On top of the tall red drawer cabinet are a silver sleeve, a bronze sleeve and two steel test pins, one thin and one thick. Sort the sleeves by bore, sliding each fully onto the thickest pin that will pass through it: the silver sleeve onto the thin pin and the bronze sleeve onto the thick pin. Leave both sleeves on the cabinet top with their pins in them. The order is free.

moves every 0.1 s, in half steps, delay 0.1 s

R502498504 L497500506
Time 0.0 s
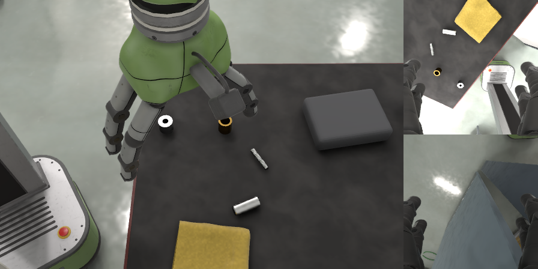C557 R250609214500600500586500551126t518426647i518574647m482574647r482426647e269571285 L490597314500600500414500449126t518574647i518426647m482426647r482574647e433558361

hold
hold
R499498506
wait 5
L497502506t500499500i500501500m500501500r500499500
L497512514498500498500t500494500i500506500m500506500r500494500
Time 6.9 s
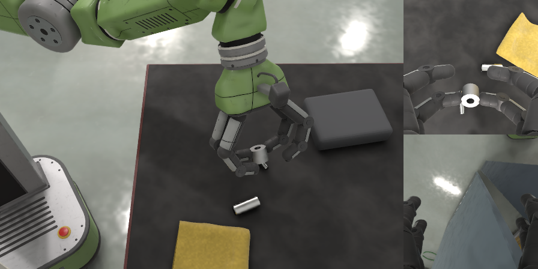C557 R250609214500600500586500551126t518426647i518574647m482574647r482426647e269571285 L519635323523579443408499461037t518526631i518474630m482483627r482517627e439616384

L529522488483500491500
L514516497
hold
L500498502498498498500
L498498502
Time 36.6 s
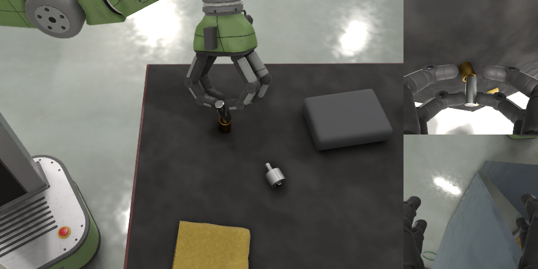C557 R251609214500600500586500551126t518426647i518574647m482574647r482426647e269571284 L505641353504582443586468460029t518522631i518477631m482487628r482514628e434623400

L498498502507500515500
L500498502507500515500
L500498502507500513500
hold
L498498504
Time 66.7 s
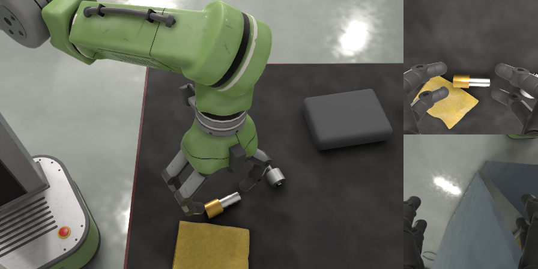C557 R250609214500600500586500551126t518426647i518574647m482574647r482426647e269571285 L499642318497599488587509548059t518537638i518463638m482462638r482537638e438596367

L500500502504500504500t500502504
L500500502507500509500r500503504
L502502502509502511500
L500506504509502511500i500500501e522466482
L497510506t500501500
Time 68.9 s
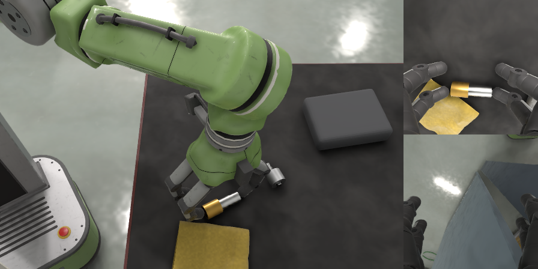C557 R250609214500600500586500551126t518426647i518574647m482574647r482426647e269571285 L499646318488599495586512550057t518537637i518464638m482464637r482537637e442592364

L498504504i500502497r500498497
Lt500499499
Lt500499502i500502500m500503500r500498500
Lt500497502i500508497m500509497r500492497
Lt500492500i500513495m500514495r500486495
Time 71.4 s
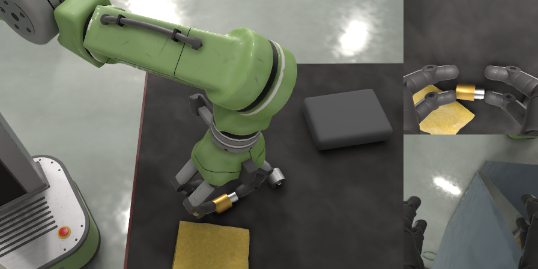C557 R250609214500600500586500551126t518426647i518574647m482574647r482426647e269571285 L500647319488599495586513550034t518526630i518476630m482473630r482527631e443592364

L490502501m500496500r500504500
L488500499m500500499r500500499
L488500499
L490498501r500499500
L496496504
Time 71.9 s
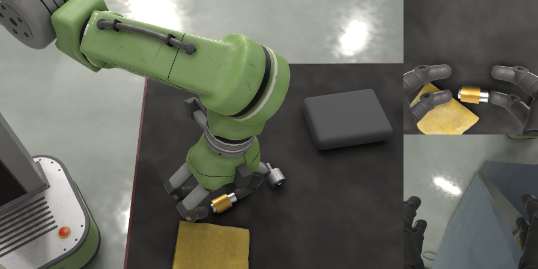C557 R250609214500600500586500551126t518426647i518574647m482574647r482426647e269571285 L499648318488599495586512550046t518531631i518469631m482468630r482532630e442594364

L499494506
L503484506498500498500
L501474506496500498500
L497466506492498495500
L496466506490498495500
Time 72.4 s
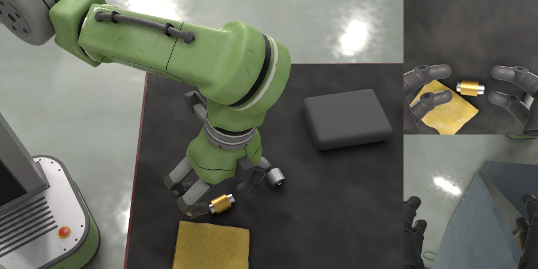C557 R250609214500600500586500551126t518426647i518574647m482574647r482426647e269571285 L499644318490599493586512550046t518531631i518469631m482469630r482531631e442593365

L496478506492500495500
hold
hold
hold
hold
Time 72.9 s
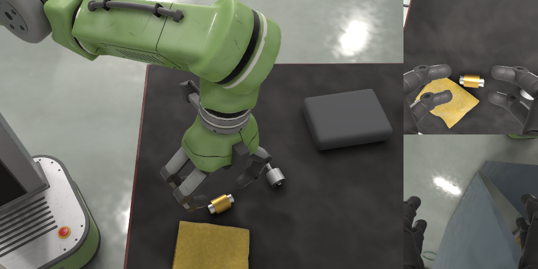C557 R250609214500600500586500551126t518426647i518574647m482574647r482426647e269571285 L499640318493599489586512550046t518531631i518469631m482469630r482531631e440594367

L500498504
L500498504
L500498504
hold
hold
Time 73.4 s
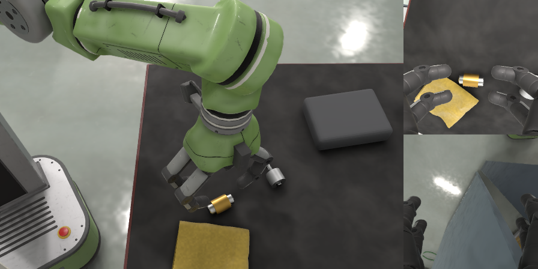C557 R250609214500600500586500551126t518426647i518574647m482574647r482426647e269571285 L499640318493599489586512550046t518531631i518469631m482469630r482531631e440593367

L498498504t500501501i500498501m500499501r500501501
Re502500496 L494486505t500505506i500493508m500493508r500507508e500500498
L489472507496500498500t500509511i500493510m500491512r500507510
L485468511489498485500t500508510i500492510m500492510r500508510
L479470514482496474500t500505506
L473474516475496466500
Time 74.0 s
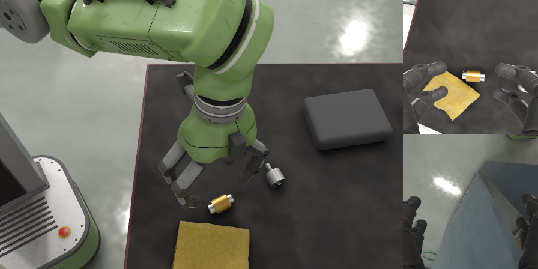C557 R251609213500600500586500551126t518426647i518574647m482574647r482426647e269571285 L498636319497599485586510550062t518539640i518461640m482460641r482539640e437596369

L470474518472498457500t500503502
L468476517470498455500t500501500
L468476517468496455500t500499499
L456468524477496466500t500498499
L441456533492498481500t500499500
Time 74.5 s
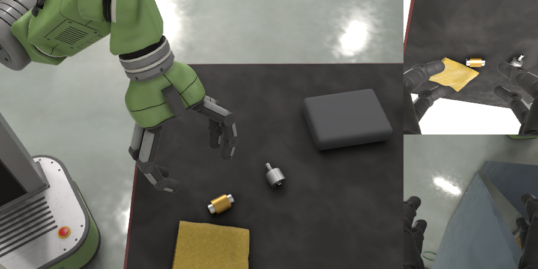C557 R250609214500600500586500551126t518426647i518574647m482574647r482426647e269571285 L491629322534586461584490553067t518542643i518459643m482459642r482541643e420623380

L443456531509500507500
L453464528528500530500
L468470521535500539500
L479476516531502537500
L481480514525502532500
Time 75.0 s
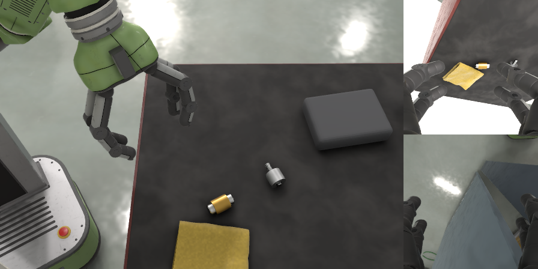C557 R250609214500600500586500551126t518426647i518574647m482574647r482426647e269571284 L478619329527592471585491553066t518541643i518459643m482459642r482541643e414612381

L483484515522500524500
L485490513515500515500
L491496509505500508500
hold
hold
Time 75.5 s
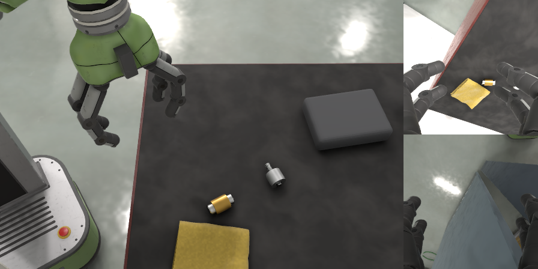C557 R250609214500600500586500551126t518426647i518574647m482574647r482426647e269571285 L473616332509599487586499551066t518541643i518459643m482459642r482541643e414592380

hold
hold
hold
L502502502
hold
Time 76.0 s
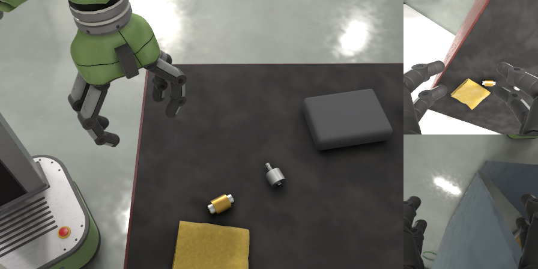C557 R250609214500600500586500551126t518426647i518574647m482574647r482426647e269571284 L474616331508599487586500551066t518541643i518459643m482459642r482541643e414592380

L502500504
hold
hold
hold
hold
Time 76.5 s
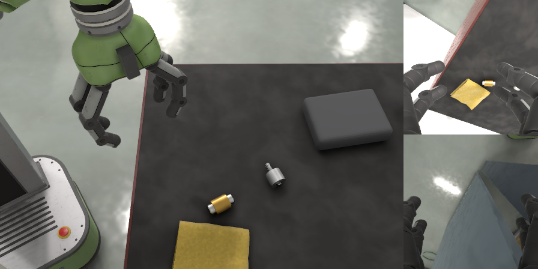C557 R250609214500600500586500551126t518426647i518574647m482574647r482426647e269571284 L474616331508599487586500551066t518541643i518459643m482459642r482541643e415592380

hold
hold
hold
hold
hold
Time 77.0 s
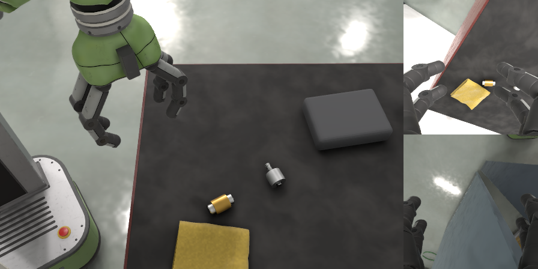C557 R250609214500600500586500551126t518426647i518574647m482574647r482426647e269571284 L474616331508599487586500551066t518541643i518459643m482459642r482541643e415592380

done
